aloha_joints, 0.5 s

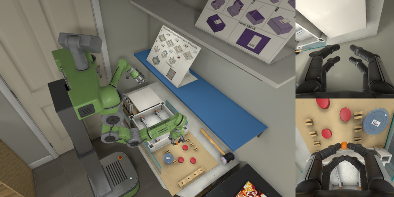R joints 18 -13 53 77 64 -150 -130, 459 -314 133, 4 2 -100, -100 9 -4, 13, tips 18 -16 146, 18 14 146, -18 6 144, -18 -6 144. L joints 29 -14 50 89 72 -120 -91, 542 302 229, 58 -27 -76, 42 91 0, 24, tips 18 20 147, 18 -20 146, -18 -20 147, -18 20 146. Torso joints 769. Base. Camera -67 -807 1240, 36 61 -70, 86 -51 0
[0.503, -0.250, 0.879, 1.550, 1.262, -2.091, -1.587, 0.19, 0.018, 0.020, 0.147, 0.018, -0.020, 0.146, -0.018, -0.020, 0.147, -0.018, 0.020, 0.146, 0.322, -0.231, 0.917, 1.336, 1.121, -2.623, -2.276, 0.11, 0.018, -0.016, 0.146, 0.018, 0.014, 0.146, -0.018, 0.006, 0.144, -0.018, -0.006, 0.144, 0.769, 0.000, 0.000, 0.000]

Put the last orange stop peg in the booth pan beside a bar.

[0.502, -0.228, 0.847, 1.574, 1.273, -2.109, -1.569, 0.19, 0.018, 0.020, 0.147, 0.018, -0.020, 0.146, -0.018, -0.020, 0.147, -0.018, 0.020, 0.146, 0.023, -0.252, 0.998, 1.174, 0.978, -2.482, -2.180, 0.00, 0.018, -0.008, 0.143, 0.018, 0.003, 0.142, -0.018, 0.000, 0.141, -0.018, 0.000, 0.141, 0.767, 0.000, 0.000, 0.000]
